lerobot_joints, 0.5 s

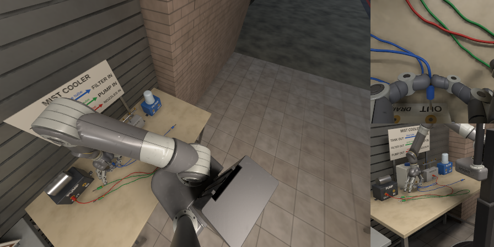R joints -39 53 -4 99 0 43 -86, 464 315 48, -15 -4 -99, -22 98 0, 0, tips 0 -16 158, 30 106 171, 0 7 161, -30 105 171. Torso joints 882. Base. Camera -9 110 918, 39 -37 -85, -68 -73 0
{"j1.pos": -39.1, "j2.pos": 52.9, "j3.pos": -3.8, "j4.pos": 99.2, "j5.pos": -0.1, "j6.pos": 42.8, "j7.pos": -86.3, "grip.pos": 0, "thumb_x.pos": 0.0, "thumb_y.pos": -15.5, "thumb_z.pos": 157.9, "index_x.pos": 30.3, "index_y.pos": 105.7, "index_z.pos": 170.6, "middle_x.pos": 0.0, "middle_y.pos": 7.4, "middle_z.pos": 161.1, "ring_x.pos": -30.3, "ring_y.pos": 105.4, "ring_z.pos": 170.6, "t1.pos": 882.4, "forward.pos": 0.0, "left.pos": 0.0, "turn_left.pos": 0.0}

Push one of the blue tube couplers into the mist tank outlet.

{"j1.pos": -39.6, "j2.pos": 52.5, "j3.pos": -4.2, "j4.pos": 99.8, "j5.pos": -0.1, "j6.pos": 36.2, "j7.pos": -85.3, "grip.pos": 0, "thumb_x.pos": 0.0, "thumb_y.pos": -11.6, "thumb_z.pos": 156.0, "index_x.pos": 30.3, "index_y.pos": 107.7, "index_z.pos": 170.0, "middle_x.pos": 0.0, "middle_y.pos": 0.3, "middle_z.pos": 156.9, "ring_x.pos": -30.3, "ring_y.pos": 108.0, "ring_z.pos": 169.7, "t1.pos": 882.4, "forward.pos": 0.1, "left.pos": 0.0, "turn_left.pos": 0.0}
